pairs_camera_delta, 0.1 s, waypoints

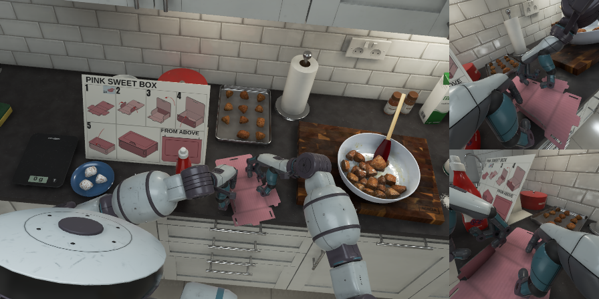R 101 119 1424, -45 68 57, -45 -73 52, 26, tips 23 27 134, 24 91 136, 8 54 93. L 16 152 1365, 16 65 74, -31 74 -59, 25, tips 24 -26 134, 25 -89 135, 8 -54 93. Camera 2121, 7 -60 -79

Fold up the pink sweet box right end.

R: position x=+16 y=-10 z=-7 rotation rx=+5.9 ry=-1.1 rz=-10.6 thumb thumb_x=+1 thumb_y=+0 thumb_z=+0 index index_x=+0 index_y=-1 index_z=-1 middle middle_x=+1 middle_y=+0 middle_z=+0 | L: position x=+26 y=-3 z=-22 rotation rx=-1.2 ry=-1.2 rz=-5.9 grip=-1 thumb thumb_x=+0 thumb_y=+0 thumb_z=+1 index index_x=+0 index_y=+0 index_z=+0 middle middle_x=+0 middle_y=+0 middle_z=+1
